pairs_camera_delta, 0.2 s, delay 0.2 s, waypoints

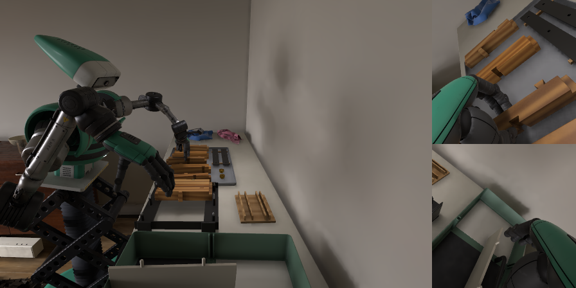R -163 97 585, -1 95 30, 100 0 3, 96, tips 15 -12 123, 21 106 124, 4 106 125, -13 107 122, -28 104 102. L -163 73 1421, 0 95 30, 1 30 -95, 23, tips 15 -28 124, 24 -66 125, 6 -66 126, -10 -40 58, -21 -41 53. Base. Camera 566, 0 -95 -30

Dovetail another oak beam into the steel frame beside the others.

R: position x=+0 y=-1 z=+0 rotation rx=+0.0 ry=-0.8 rz=-0.5 thumb thumb_x=+0 thumb_y=+0 thumb_z=+0 index index_x=+0 index_y=+0 index_z=+0 ring ring_x=+0 ring_y=+0 ring_z=+0 | L: position x=+3 y=-61 z=-68 rotation rx=-0.1 ry=+17.2 rz=+5.3 grip=-15 thumb thumb_x=+2 thumb_y=-20 thumb_z=-7 index index_x=-1 index_y=+9 index_z=-3 middle middle_x=+0 middle_y=+11 middle_z=-4 ring ring_x=-1 ring_y=+0 ring_z=-1 little little_x=+0 little_y=-1 little_z=-2 | base forward=+0 left=+1 turn_left=+0.0
